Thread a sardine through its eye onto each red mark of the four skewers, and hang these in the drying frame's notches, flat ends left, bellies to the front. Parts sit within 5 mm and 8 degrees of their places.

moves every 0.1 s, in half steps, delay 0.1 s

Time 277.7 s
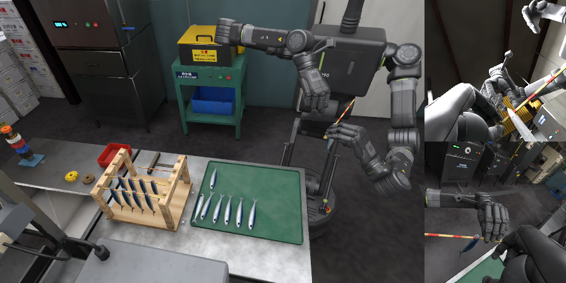C543 R577630417513599502523499403017t515525625i515569626m506544574r491540566l479539560e510590495 L590640399432517571504598480000t515460624i520446625m505448625r487450621l473449609e669671414

R466506506517524474500
R464506506517526472500
R467508508519524472500
R465508508519524474500e485516528
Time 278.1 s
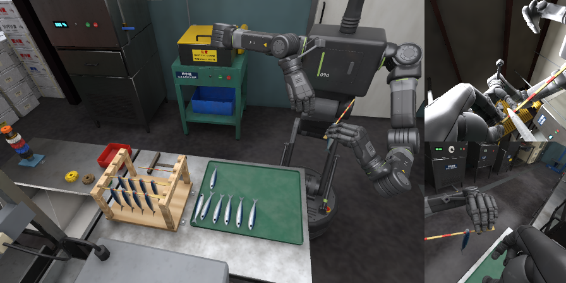C543 R571631418533594510506509401017t515525625i515569626m506544574r491540566l479539560e506596500 L590640399432517571504598480000t515460624i520446625m505448625r487450621l473449609e669671414

R465510508517524474500
R467508508517526474500 Lt499478490
R467512508519526472500
R465510508517524472500
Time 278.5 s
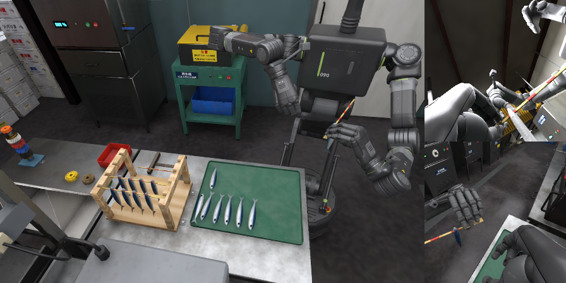C543 R564633420552584514492521403017t515525625i515569626m506544574r491540566l479539560e503599506 L590640399432517571504598480000t514460624i520446625m505448625r487450621l473449609e669671414

R465512508517524472500
R465510508517524474500
R467512510519524474500
R467512510519526474500
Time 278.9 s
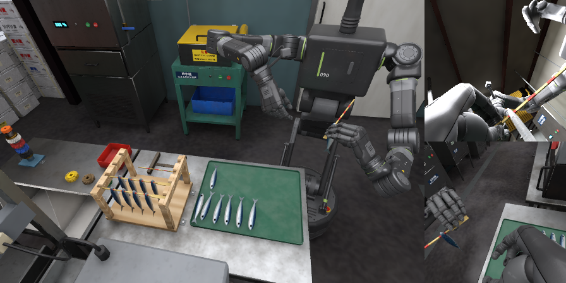C543 R557635421570571513481535408017t515525625i515569626m506544574r491540566l479539560e501604511 L590640399432517571504598480000t514460624i520446625m505448625r487450621l473449609e669671414

R467512510519526472500
R467512508517524472500
R467512510517524472500
R467512510517524474500
